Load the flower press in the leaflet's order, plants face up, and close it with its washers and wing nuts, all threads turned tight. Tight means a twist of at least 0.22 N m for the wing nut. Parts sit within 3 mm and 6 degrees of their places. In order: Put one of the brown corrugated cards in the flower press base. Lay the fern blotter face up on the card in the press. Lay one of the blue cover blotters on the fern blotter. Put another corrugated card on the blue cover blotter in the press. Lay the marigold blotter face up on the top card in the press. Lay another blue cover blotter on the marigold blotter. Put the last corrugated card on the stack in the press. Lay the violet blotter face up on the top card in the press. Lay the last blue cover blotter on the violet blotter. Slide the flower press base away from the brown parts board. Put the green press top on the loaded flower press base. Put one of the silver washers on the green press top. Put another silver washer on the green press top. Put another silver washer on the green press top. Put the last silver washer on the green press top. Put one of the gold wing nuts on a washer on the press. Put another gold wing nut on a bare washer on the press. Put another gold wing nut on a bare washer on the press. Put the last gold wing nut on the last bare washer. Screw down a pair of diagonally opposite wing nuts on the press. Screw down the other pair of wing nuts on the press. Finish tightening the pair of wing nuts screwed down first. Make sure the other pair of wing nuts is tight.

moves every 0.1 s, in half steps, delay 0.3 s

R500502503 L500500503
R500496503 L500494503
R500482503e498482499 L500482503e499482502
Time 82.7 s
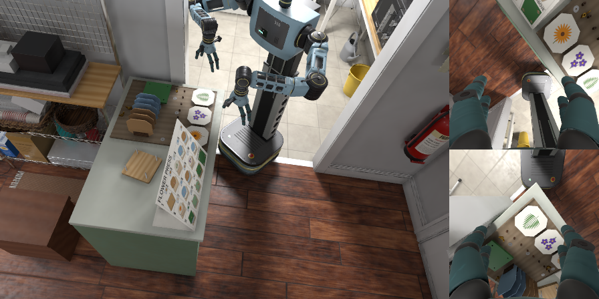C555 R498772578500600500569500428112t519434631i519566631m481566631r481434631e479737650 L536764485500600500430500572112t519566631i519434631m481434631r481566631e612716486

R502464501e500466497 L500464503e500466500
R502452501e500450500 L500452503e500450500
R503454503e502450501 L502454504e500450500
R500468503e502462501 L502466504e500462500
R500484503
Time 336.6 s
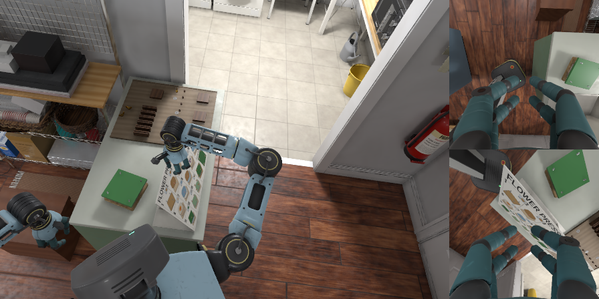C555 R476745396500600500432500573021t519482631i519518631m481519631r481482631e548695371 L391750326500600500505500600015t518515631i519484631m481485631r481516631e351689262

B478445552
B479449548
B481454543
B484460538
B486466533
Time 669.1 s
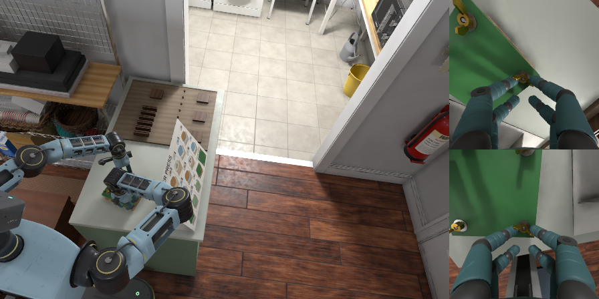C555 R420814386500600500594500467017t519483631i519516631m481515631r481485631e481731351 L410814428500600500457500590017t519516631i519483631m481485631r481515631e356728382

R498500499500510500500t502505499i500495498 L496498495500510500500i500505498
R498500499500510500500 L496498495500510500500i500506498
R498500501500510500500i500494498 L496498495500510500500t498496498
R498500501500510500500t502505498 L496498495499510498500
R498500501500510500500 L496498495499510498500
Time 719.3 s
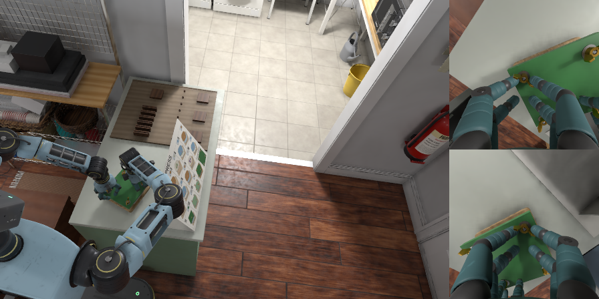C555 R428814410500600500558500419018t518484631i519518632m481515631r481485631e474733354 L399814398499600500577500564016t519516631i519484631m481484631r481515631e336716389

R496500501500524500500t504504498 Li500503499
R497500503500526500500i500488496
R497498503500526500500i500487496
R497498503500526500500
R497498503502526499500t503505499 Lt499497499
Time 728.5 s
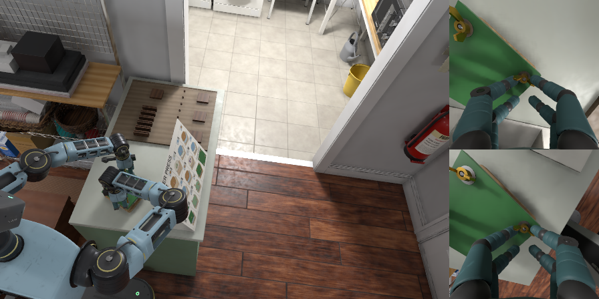C555 R414814388500600500525500403018t518483631i519518631m481515631r481485631e478736352 L414814427500600500482500598018t520517631i519483631m481485631r481515631e359730380

Ri500489496 Lt497495499
Ri500488496 Lt496495499i500506499
Rt504507498
Rt504508498 Lt496495498
R501500498500498500500t504504498i500491496m500503500r500497500 L495498497500496500500t496498498i500503499m500497500r500503500
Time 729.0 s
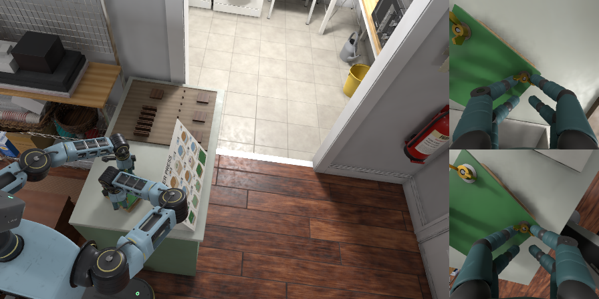C555 R414814387500600500527500404018t519483631i519517632m481515631r481485631e478736352 L414814426500600500487500599018t521517631i519483631m481485631r481515631e359730380

R503500495502472499500 L494498502500470500500t496498498
R505498490502438499500 L492498507500438500500t496498498i500502498
R510496486502404499500t503503498i500492497 L489496512500404500500
R516490485501378498500t501503498i500493497 L485490513500378500500
R518474484501364497500t500502499i500495498 L483474512500364500500t499499500i500500499
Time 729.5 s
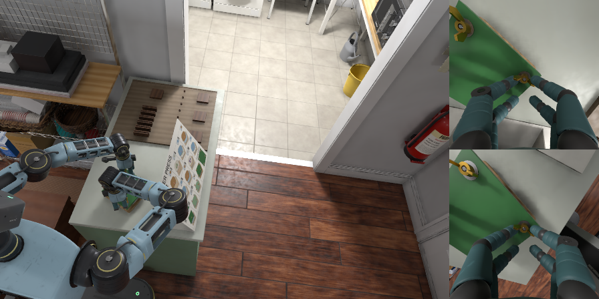C555 R414814387499600500532500405017t520483631i519517631m481517631r481483631e478736352 L414814427500600500480500598018t519518631i519483632m481483631r481517631e360731380

R519454486500362500500t499494500i500506500m500506500r500494500 L476456510500362500500t502509501i500491500m500492500r500507500
R520430492500376500500t498479501i500524503m500518500r500482500 L460440498500376500500t503522501i500478501m500481500r500519500
R523406499500398500500t498468502i500536503m500529500r500471500 L439430485500398500500t503530501i500469501m500471500r500529500
R528376508500434500500t497474501i500530502 L406422466500434500500
R529352514i500519500e529420487 L379418447498464501500t500513500
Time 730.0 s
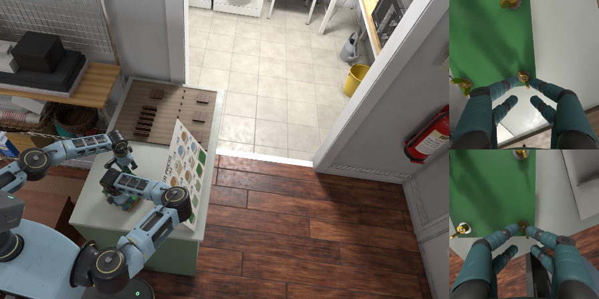C555 R417811385500600501589500455011t522485630i519511628m481519631r481481631e481731351 L412811430500600500417500555019t516518630i519483630m481481631r481519631e358729381

R531334518e526418484 L363414435e341392513
R533328517 L354414428
R536328516497498499500 L354414428
R543336512 L352416428
R560358498 L354416428
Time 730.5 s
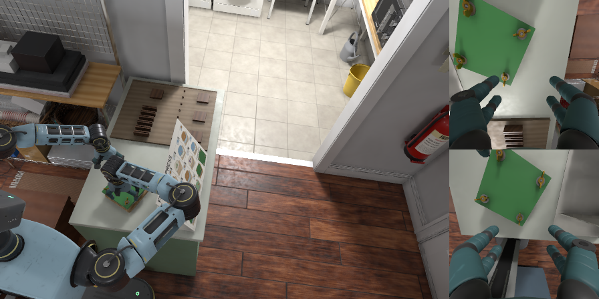C555 R423787387499600501600501499078t519453631i519546632m481547631r481453631e488717348 L394797424500600502401500512079t518548631i519453631m481453631r481547631e333710389

R585386482 L357416429
R614422461 L368414425e353482418
R635452444 L387414424e369500415
R643478435 L420414424
R629500435 L452420431
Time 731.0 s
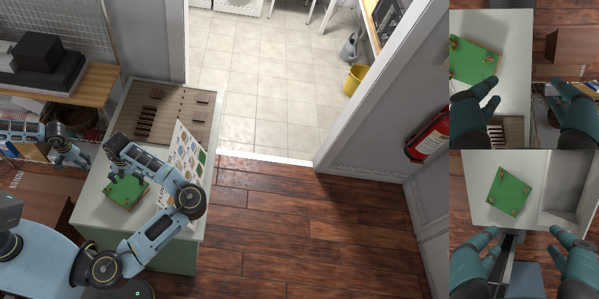C555 R433757388499600501600501500079t518452631i519548631m481548631r481452631e494705341 L365780411501600501401501511080t518548631i519452631m481452631r481548631e301695380

R584530445 L476442451
R533556456 L489466472
R496562472
R478554484e501508502
R480534489
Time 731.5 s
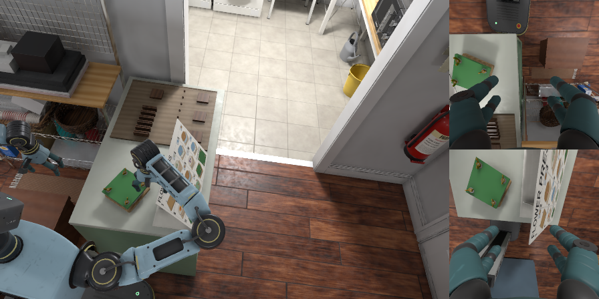C555 R457753377499600501600501500079t518452631i519548631m481548631r481452631e507708320 L350764397501600501401501511080t518548631i519452631m481452631r481548631e281695366

L499498496
hold
R499502496
hold
L499500498
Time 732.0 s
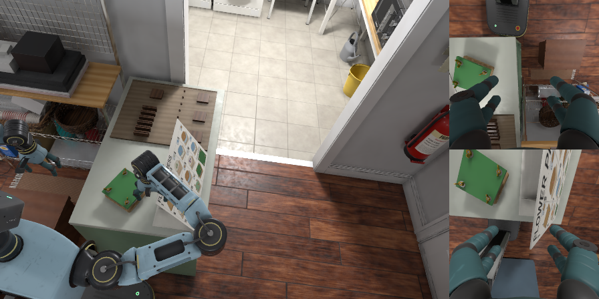C555 R455762374500600500600500500079t518452631i519548631m481548631r481452631e508710318 L349762396500600500401500512080t518548631i519452631m481452631r481548631e281694365

hold
hold
hold
hold
hold
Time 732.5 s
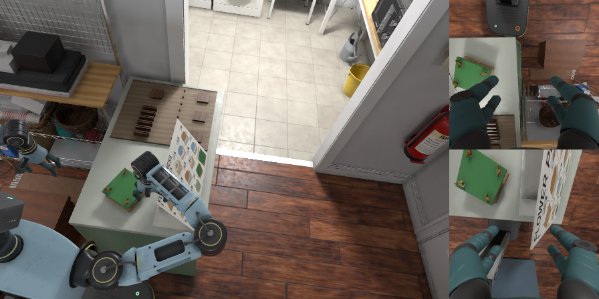C555 R455763374500600500600500500079t518452631i519548631m481548631r481452631e508710319 L350762396500600500401500512080t518548631i519452631m481452631r481548631e281694365

hold
hold
hold
hold
hold
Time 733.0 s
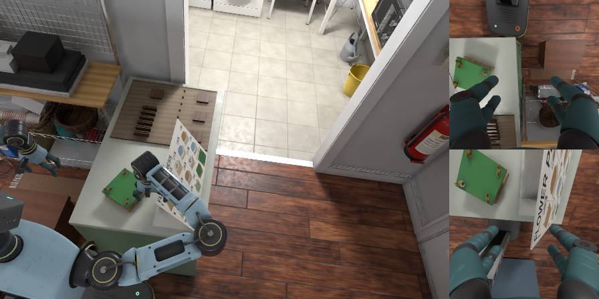C555 R455762374500600500600500500079t518452631i519548631m481548631r481452631e508710319 L350762396500600500401500512080t518548631i519452631m481452631r481548631e281694365

hold
hold
hold
hold
hold
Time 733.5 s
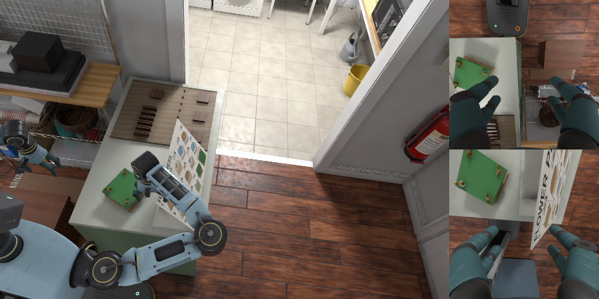C555 R455762374500600500600500500079t518452631i519548631m481548631r481452631e508710319 L350762396500600500401500512080t518548631i519452631m481452631r481548631e281694365

done
